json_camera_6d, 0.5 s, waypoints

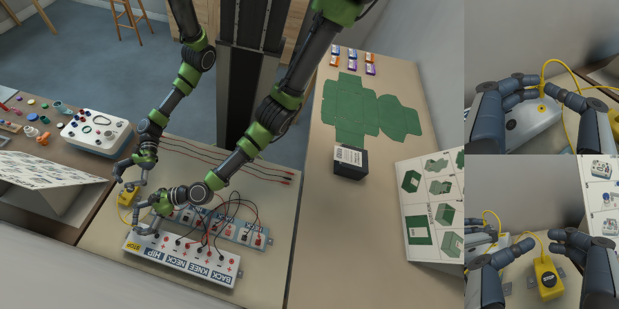R -380 103 731, -53 74 -41, -85 -49 20, 18, tips 0 -18 130, 12 17 131, -12 17 131. L -308 233 671, -72 67 -20, -68 -60 42, 4, tips 0 11 130, 12 -10 131, -12 -9 131. Base. Camera 810, 6 -52 -85
{"right": {"position": [-0.380, 0.103, 0.731], "rotation": [0.056, -0.453, -0.890, -0.848, -0.492, 0.197], "gripper": 0.018, "thumb": [0.000, -0.018, 0.130], "index": [0.012, 0.017, 0.131], "middle": [-0.012, 0.017, 0.131]}, "left": {"position": [-0.308, 0.233, 0.671], "rotation": [-0.155, -0.439, -0.885, -0.681, -0.602, 0.418], "gripper": 0.004, "thumb": [0.000, 0.011, 0.130], "index": [0.012, -0.010, 0.131], "middle": [-0.012, -0.009, 0.131]}, "base": [0.000, 0.000, 0.000]}

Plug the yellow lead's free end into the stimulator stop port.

{"right": {"position": [-0.380, 0.103, 0.731], "rotation": [0.057, -0.453, -0.890, -0.848, -0.492, 0.196], "gripper": 0.017, "thumb": [0.000, -0.018, 0.130], "index": [0.012, 0.017, 0.131], "middle": [-0.012, 0.017, 0.131]}, "left": {"position": [-0.312, 0.243, 0.684], "rotation": [-0.191, -0.408, -0.893, -0.674, -0.607, 0.421], "gripper": 0.001, "thumb": [0.000, 0.005, 0.126], "index": [0.012, -0.005, 0.129], "middle": [-0.012, -0.004, 0.129]}, "base": [0.000, 0.000, 0.000]}
